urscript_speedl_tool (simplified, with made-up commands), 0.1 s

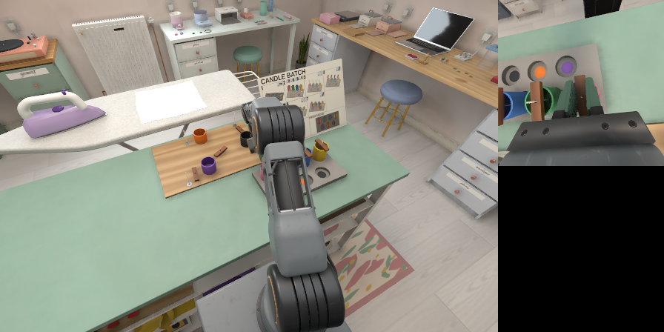R 73 588 544, 31 70 -64, -89 -1 -45, 17. Base. Head -26 48. Camera 687, 0 74 67, 100 0 0

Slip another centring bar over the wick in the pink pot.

speedl(in_tool([0.000, 0.000, 0.000, 0.00, 0.00, 0.00]), a=5)
rq_move(166)
set_base([0.000, 0.000, 0.00])
set_head([0.00, 0.00])
